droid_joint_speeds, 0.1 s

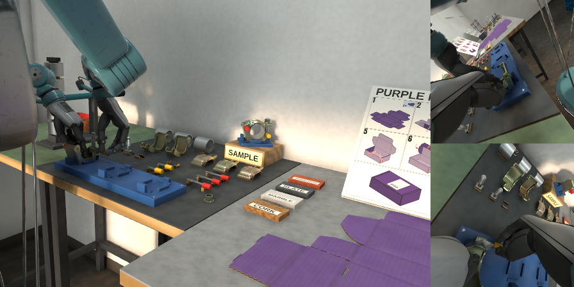R joints 48 -5 -69 68 28 -98 81, 400 29 55, -47 1 -88, 82 -36 -44, 2, tips 12 42 124, 22 62 126, 3 55 125. L joints 45 48 -80 102 70 -36 -30, 363 130 36, 1 -1 -100, -24 97 -1, 0, tips 33 -78 95, 28 -110 121, 5 -40 64. Torso joints 400. Base. Camera -207 -750 335, 80 55 -25, 58 -82 6

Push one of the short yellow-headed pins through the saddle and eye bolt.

[0.00, -0.01, 0.00, -0.01, 0.00, 0.00, 0.00, 1.00, 0.000, 0.000, 0.000, 0.000, 0.000, 0.000, 0.003, -0.011, -0.005, 0.00, 0.00, 0.00, 0.00, 0.00, 0.00, 0.00, 1.00, 0.000, 0.000, 0.000, 0.000, 0.000, 0.000, 0.000, 0.000, 0.000, 0.000, 0.000, 0.000, 0.00]
